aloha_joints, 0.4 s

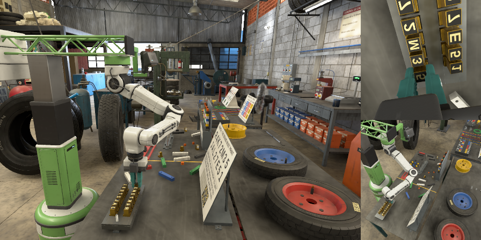R joints 9 65 96 99 -64 -88 -20, 516 -389 72, 0 0 -100, -100 0 0, 17. Torso joints 503. Base. Camera 749 -1230 588, -5 97 -25, 100 5 1
[0.160, 1.129, 1.674, 1.721, -1.115, -1.543, -0.344, 0.19, 0.503, 0.000, 0.000, 0.000]

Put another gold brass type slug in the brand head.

[0.159, 1.117, 1.682, 1.708, -1.105, -1.532, -0.335, 0.00, 0.503, 0.000, 0.000, 0.000]
